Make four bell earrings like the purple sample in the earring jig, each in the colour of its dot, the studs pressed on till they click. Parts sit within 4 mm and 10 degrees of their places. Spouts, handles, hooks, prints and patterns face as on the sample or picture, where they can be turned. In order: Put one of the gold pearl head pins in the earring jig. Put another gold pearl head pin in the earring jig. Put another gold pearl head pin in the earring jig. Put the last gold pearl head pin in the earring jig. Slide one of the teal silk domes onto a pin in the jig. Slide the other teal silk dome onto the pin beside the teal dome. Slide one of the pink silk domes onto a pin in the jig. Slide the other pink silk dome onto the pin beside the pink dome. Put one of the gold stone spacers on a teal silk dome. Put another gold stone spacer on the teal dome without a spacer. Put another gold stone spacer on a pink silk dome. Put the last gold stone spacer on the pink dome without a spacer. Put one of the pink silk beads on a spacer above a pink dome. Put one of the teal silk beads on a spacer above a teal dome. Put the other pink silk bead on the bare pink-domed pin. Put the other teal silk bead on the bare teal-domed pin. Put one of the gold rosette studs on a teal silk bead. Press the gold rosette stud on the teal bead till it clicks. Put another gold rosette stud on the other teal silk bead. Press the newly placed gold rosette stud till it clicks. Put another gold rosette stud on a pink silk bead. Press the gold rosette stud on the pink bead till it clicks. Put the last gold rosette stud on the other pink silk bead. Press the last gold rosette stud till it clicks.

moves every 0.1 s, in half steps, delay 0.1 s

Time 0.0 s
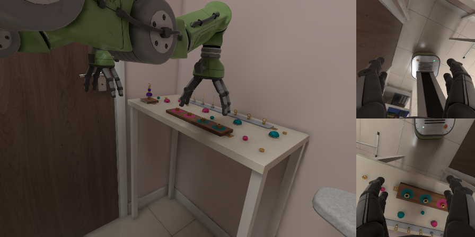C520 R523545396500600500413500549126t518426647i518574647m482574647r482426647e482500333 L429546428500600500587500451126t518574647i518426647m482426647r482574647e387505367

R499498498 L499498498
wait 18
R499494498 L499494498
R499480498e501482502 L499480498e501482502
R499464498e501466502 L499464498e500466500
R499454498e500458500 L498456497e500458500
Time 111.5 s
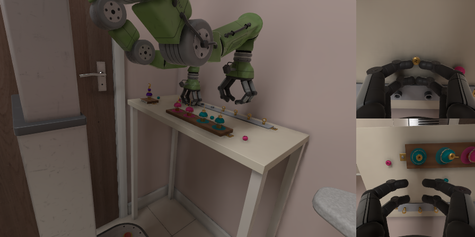C520 R554546417500600500436500577024t519480630i518520631m482520631r482480630e502501363 L521573498500600500436500577009t519513630i518488630m482492630r482507630e460508451

L496506498t500498500
hold
Li500502500
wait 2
L497504499i500501500
Lt500501500i500500501
L496502498i500499500m500499500r500501500
Lt500502500i500498500m500498500r500502500
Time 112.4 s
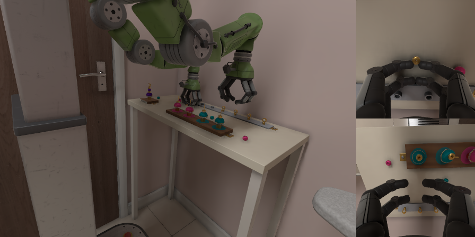C520 R554546417500600500436500577024t519480630i518520631m482520631r482480630e502501363 L521573498500600500436500577008t518512630i518489630m482492630r482507630e460508451

Lt500503500i500497500m500497500r500503500
Lt500504500i500496500m500496500r500504500
Lt500507501i500492501m500489501r500511501
Lt500508502i500491501m500488501r500512501
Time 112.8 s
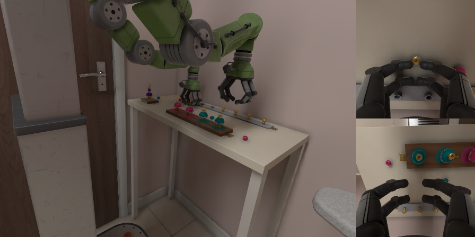C520 R554546417500600500436500577024t519480630i518520631m482520631r482480630e502501363 L521573498500600500436500577013t518515629i518486629m482489629r482510629e459508451

L495500496i500492501m500489501r500511501
L491498492t500498501i500498501m500498501r500503501
L491498492t500492501i500503501m500503501r500497501
L494500494
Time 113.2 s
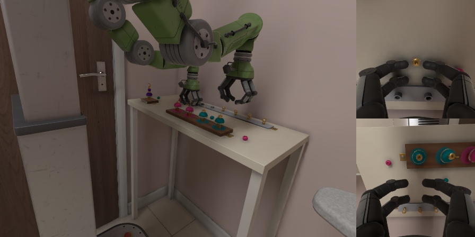C520 R554546417500600500436500577024t519480630i518520631m482520631r482480630e502501363 L520573497500600500436500577024t518519631i518479630m482480630r482521630e459508450

L496502498i500505500m500505500r500495500
Lt500498500i500505500m500505500r500495500
Li500505500m500505500r500495500
Lt500503500i500499500m500505500r500495500
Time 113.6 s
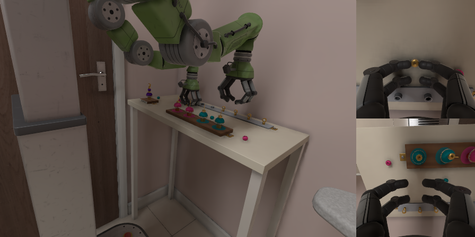C520 R554546417500600500436500577024t519480630i518520631m482520631r482480630e502501363 L519573497500600500436500577012t518512631i518484631m482485631r482515631e458508450

Li500499500m500505500r500495500
L497504499t500503500m500505500r500495500
Lm500505500r500495500
L498506497m500505500r500495500
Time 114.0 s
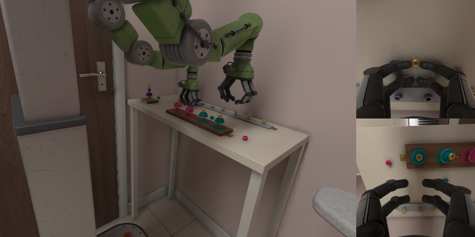C520 R554546417500600500436500577024t519480630i518520631m482520631r482480630e502501363 L519573497500600500436500577015t518515630i518484630m482491630r482509630e458508450

Lt500499500i500501500m500501500r500499500
Lt500498500
Li500501500
hold
Li500501500
hold
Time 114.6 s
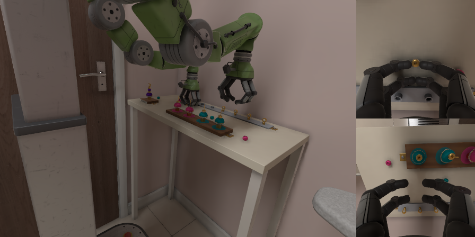C520 R554546417500600500436500577024t519480630i518520631m482520631r482480630e502501363 L520573497500600500436500577013t518514630i518485630m482493630r482507630e458508450

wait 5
L496496498
L497486495
L499468487t500499500i500501500m500501500r500499500
L497456471
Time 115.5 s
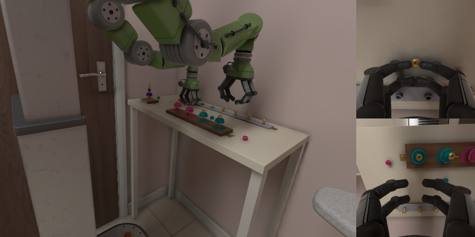C520 R554546417500600500436500577024t519480630i518520631m482520631r482480630e502501363 L519571496500600500436500577013t518514630i518485630m482493630r482507630e458509449

L498450448
L498452429i500502500
L500456417
L500460408t500499500
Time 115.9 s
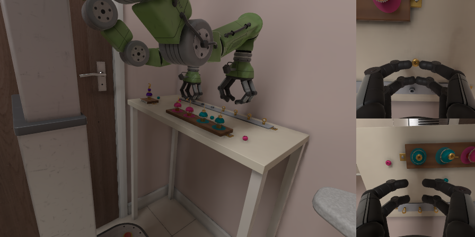C520 R554546417500600500436500577024t519480630i518520631m482520631r482480630e502501362 L519561484500600500436500577012t518513630i518486630m482493631r482507631e455509444

L499462406
L499462406
L499460406t500499500m500502500r500498500
L499462406t500497500i500502500
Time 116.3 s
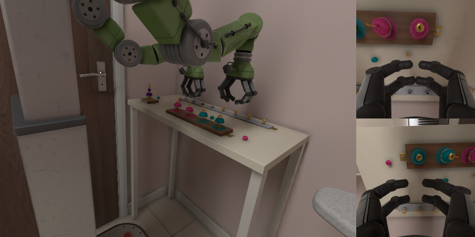C520 R554546417500600500436500577024t519480630i518520631m482520631r482480630e502501363 L519553465500600501436500577010t518512630i518487630m482493631r482507631e450510436

L497468411t500495500i500505500m500503500r500497500
L498476420t500495500
L499490438t500495500i500505500
L499504459t500496500i500505500
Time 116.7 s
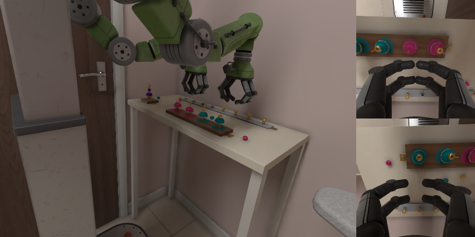C520 R554546417500600500436500577024t519480630i518520631m482520631r482480630e502501363 L519547447500600501436500577000t518507630i518491630m482493632r482507632e447508431

L500508479t500501500i500501500m500503498r500497498
Lt500501499i500501499m500504498r500496498
Lt500500499
hold
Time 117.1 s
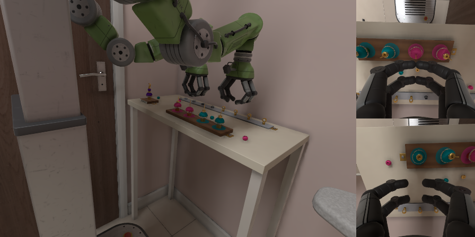C520 R554546417500600500436500577024t519480630i518520631m482520631r482480630e502501363 L519548443500600500436500577000t518507630i518493631m482494631r482506631e447509429

L500498500t500501500i500499500m500501499r500499499
L502500503t500507500i500494500m500494499r500506499
L510510513t500511501i500490500m500489499r500511499
L520524523i500490500m500489499r500511499
L530542536m500492500
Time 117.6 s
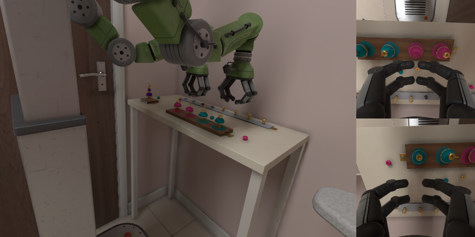C520 R554546417500600500436500577024t519480630i518520631m482520631r482480630e502501363 L520549444500600500436500577009t518513630i518488630m482489631r482511631e448509430

L537558543i500497500
L538562542
L534558538
L523542528
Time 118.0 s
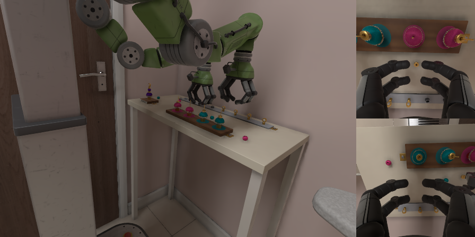C520 R554546417500600500436500577024t519480630i518520631m482520631r482480630e502501363 L528560452499600499436500577020t518518631i518482630m482482631r482518630e455511433

L514526517
L505510509
hold
hold
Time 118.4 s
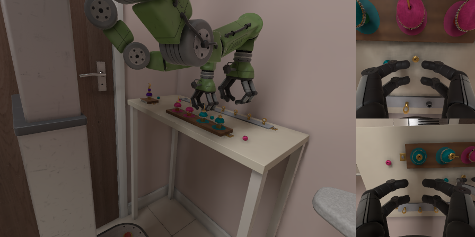C520 R554546417500600500436500577024t519480630i518520631m482520631r482480630e502501363 L532567457499600500436500577021t518518631i518481630m482481631r482518630e458511435

hold
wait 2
L497500499
hold
hold
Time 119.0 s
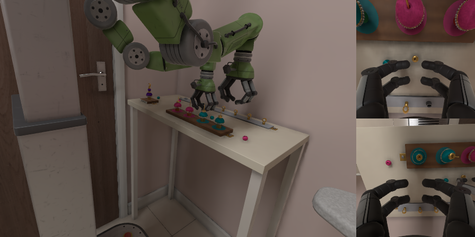C520 R554546417500600500436500577024t519480630i518520631m482520631r482480630e502501363 L532567457500600500436500577021t518518631i518481630m482481631r482518630e458511435

L497508499
L498520497
L498524497
L499524498t500496499i500503500m500503500r500498500
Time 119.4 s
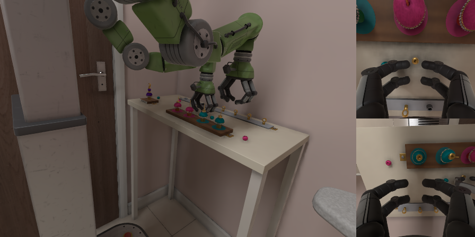C520 R554546417500600500436500577024t519480630i518520631m482520631r482480630e502501363 L532570457500600500436500577021t518518631i518481630m482481631r482518630e458512435

L498518501t500493499i500505500m500505500r500495500
L497510499m500505500
L497504499t500497500i500505500m500505500r500495500
Lt500503500i500499500m500505500r500495500
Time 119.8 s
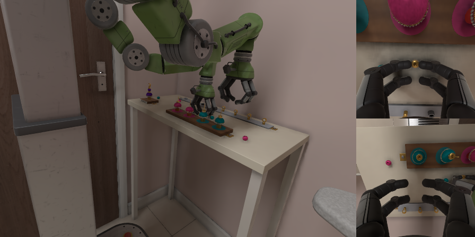C520 R554546417500600500436500577024t519480630i518520631m482520631r482480630e502501363 L532573457500600500436500577011t518512630i518485630m482486630r482514630e458512435

Li500499500m500505500
Lm500505500r500495500
Lm500505500r500496500
L497504499m500504501r500496501
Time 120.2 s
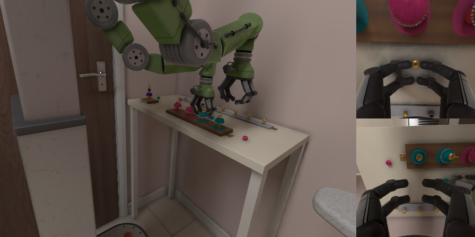C520 R554546417500600500436500577024t519480630i518520631m482520631r482480630e502501363 L532573457500600500436500577014t518515630i518485630m482491630r482509630e458512435

Lt500500501m500501500r500498500
L497506499t500499500i500501500r500500499
Lt500498500
hold
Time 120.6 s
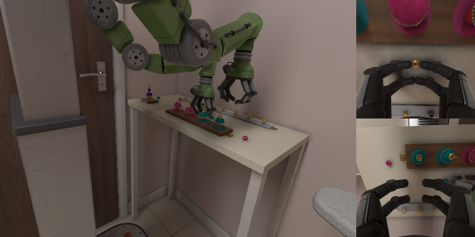C520 R554546417500600500436500577024t519480630i518520631m482520631r482480630e502501363 L532573457500600500436500577014t518515630i518485630m482493630r482508630e458512435

Lr500499500
hold
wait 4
L496496500
L496486500
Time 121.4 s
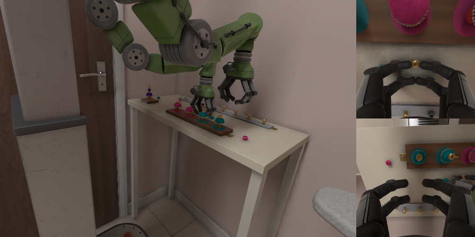C520 R554546417500600500436500577024t519480630i518520631m482520631r482480630e502501363 L532573457500600500436500577012t518513630i518485630m482493630r482508630e458512435

L497466499i500502500
L494450494m500501500r500499500
L488438486t500499500
L478432478
